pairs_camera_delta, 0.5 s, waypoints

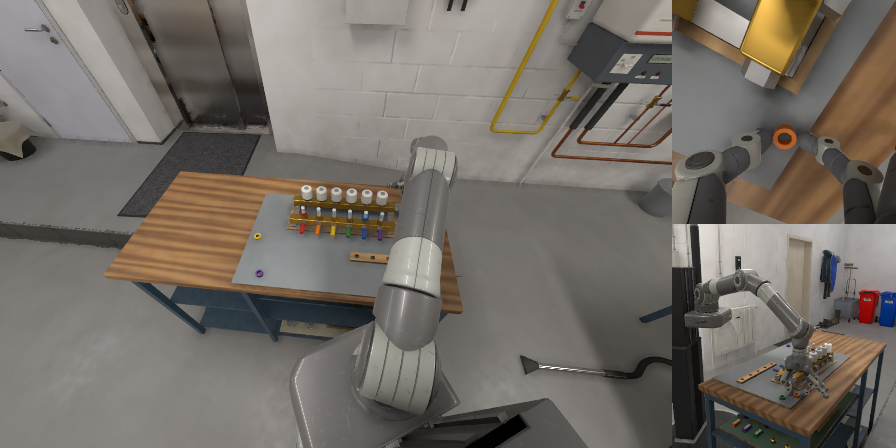R 316 -88 1139, 0 64 77, -33 -72 61, 27, tips 0 -25 176, 30 124 158, 0 25 178, -30 125 156. Base. Head -22 51. Camera 861, 0 -63 -77

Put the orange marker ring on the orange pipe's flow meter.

position x=+0 y=+2 z=+0 rotation rx=-0.4 ry=+0.0 rz=+0.0 grip=-19 thumb thumb_x=+0 thumb_y=+7 thumb_z=-2 index index_x=+0 index_y=-9 index_z=+7 middle middle_x=+0 middle_y=-11 middle_z=-3 ring ring_x=+0 ring_y=-8 ring_z=+7 | base forward=+0 left=+0 turn_left=+0.0
